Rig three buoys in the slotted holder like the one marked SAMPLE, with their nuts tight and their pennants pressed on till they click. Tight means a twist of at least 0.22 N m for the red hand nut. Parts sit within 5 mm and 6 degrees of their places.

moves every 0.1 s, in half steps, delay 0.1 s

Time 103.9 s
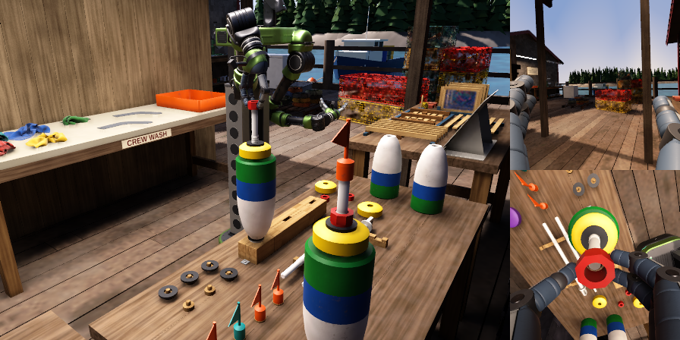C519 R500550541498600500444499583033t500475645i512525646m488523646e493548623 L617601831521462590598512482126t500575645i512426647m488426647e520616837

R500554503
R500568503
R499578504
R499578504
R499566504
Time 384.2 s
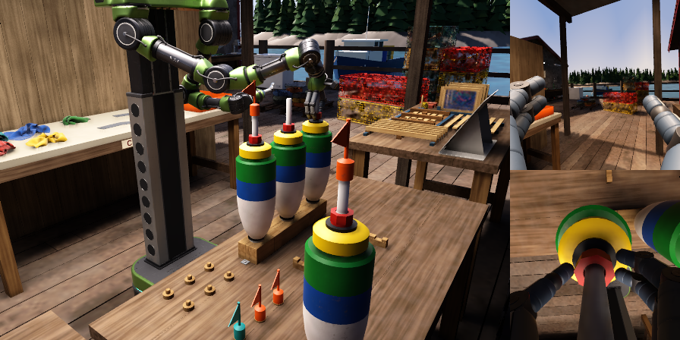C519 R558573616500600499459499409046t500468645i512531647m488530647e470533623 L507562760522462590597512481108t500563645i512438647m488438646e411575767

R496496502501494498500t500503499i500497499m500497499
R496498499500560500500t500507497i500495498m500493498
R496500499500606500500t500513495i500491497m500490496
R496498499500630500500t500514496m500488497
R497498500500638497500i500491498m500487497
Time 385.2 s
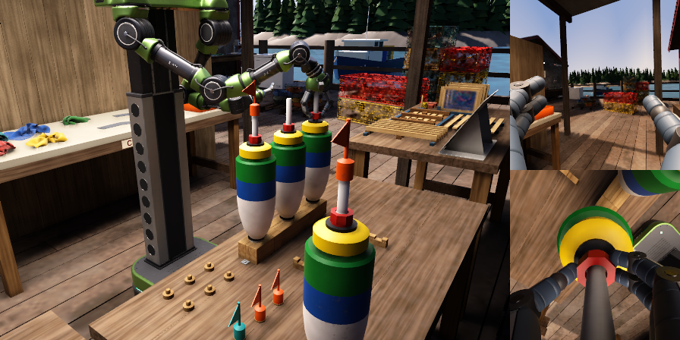C519 R558573617500600500400500494034t500474645i512524646m488526647e463551631 L507562760522462590597512481108t500563645i512438647m488438646e411575767

R496498499500394500500t500497500i500504500m500504500
R496498499500368500500t500497500i500504500
R497498500501362498500
R497498500501360498500
R496496502503378500500t500506501i500494501m500493500
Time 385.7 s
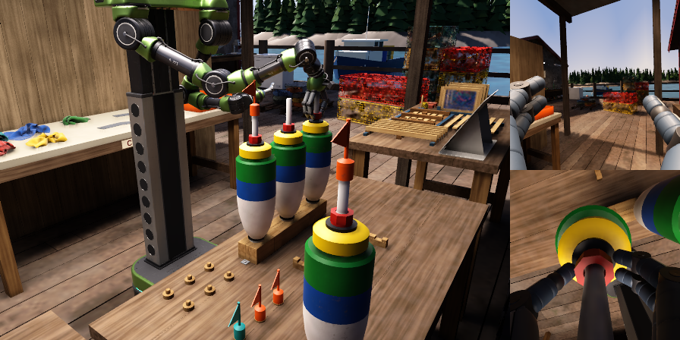C519 R558573617499600499439499421041t500471645i512528646m488530647e468538624 L507562760522462590597512481108t500563645i512438647m488438646e411575767

R496496502503426500500t500500501i500500501m500499500
R496496502501488498500t500505499i500496499m500495499
R496498499500554500500t500510497i500492498m500492498
R496498499500602500500t500516495i500487497m500487497
R497498500500628500500
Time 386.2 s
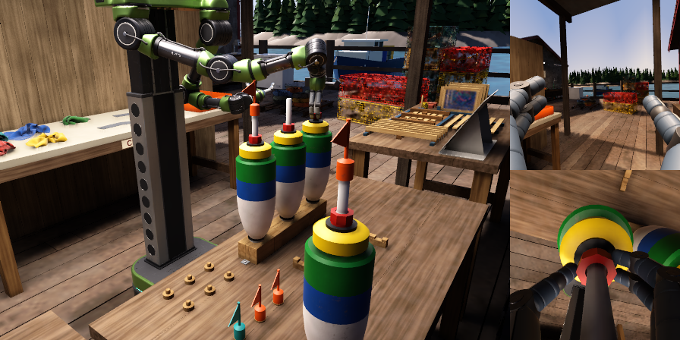C519 R558573617499600500458499409033t500475645i512525646m488524646e468537623 L507562760522462590597512481108t500563645i512438647m488438646e411575768

R497498500500638497500i500488497
R497498500500640497500
R499498502500626497500
R499498502500582497500
hold
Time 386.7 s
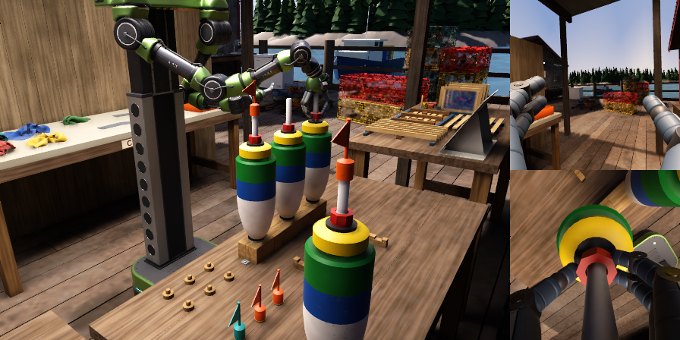C519 R558573616500600500401500488032t500475645i512525646m488523646e463551631 L507562760522462590597512481108t500563645i512438647m488438646e411575767

hold
hold
R497496500500498500500t500512496i500489497m500491498
R497496500500490500500t500506499i500495499m500496499
R497496500500448500500t500499500i500501500m500501500
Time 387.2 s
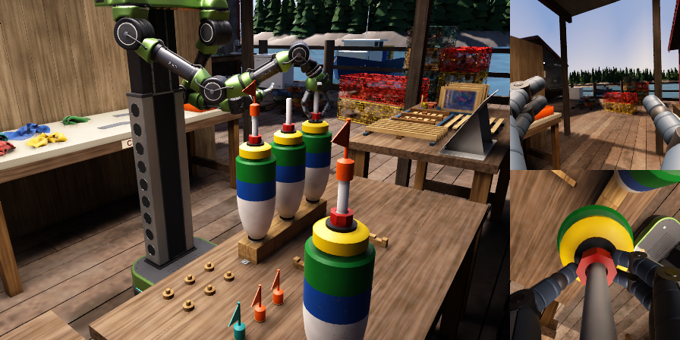C519 R558573616500600500400500496032t500475645i512525646m488523646e463551631 L507562760522462590597512481108t500563645i512438647m488438646e411575767

R496498499500404500500t500498500i500502500m500502500
R496498499500372500500t500497500i500503500m500503500
R497498500501362498500t500496500i500503500m500504500
R497498500503360500500i500503500m500504500
R496498502503368500500t500503501i500495500m500496501
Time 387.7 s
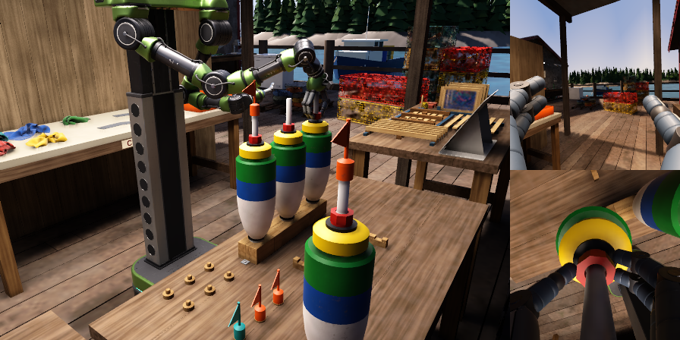C519 R558573616499600499434499425040t500471645i512528647m488527646e468539624 L507562760522462590597512481108t500563645i512438647m488438646e411575767

R496496502503410500500t500509501i500495500m500496501
R497496503501466498500
R497498500501536498500t500499500i500495500m500499500
R496498499500590500500t500504498i500496499m500494498
R496500499500624500500t500510496i500492498m500490497
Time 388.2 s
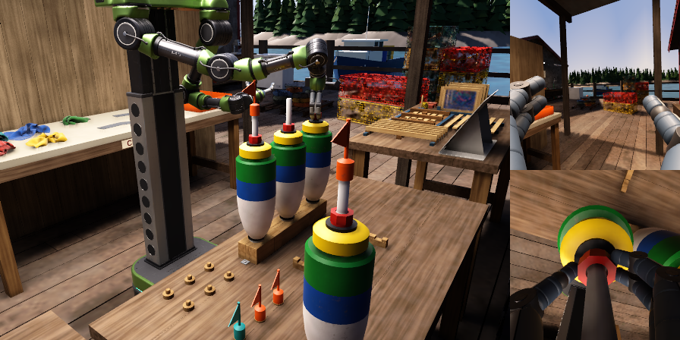C519 R558573617500600500463500407035t500474646i512524647m488526647e469536623 L507562760522462590597512481108t500563645i512438647m488438646e411575768

R497498500501636498500t500517494i500491497m500486496
R497498500500638497500t500517494i500491497m500486496
R497498500500634497500t500513496i500493498m500489497
R499496502500594497500t500504499i500497499m500496499
R499496502500542497500t500499500i500501500m500501500
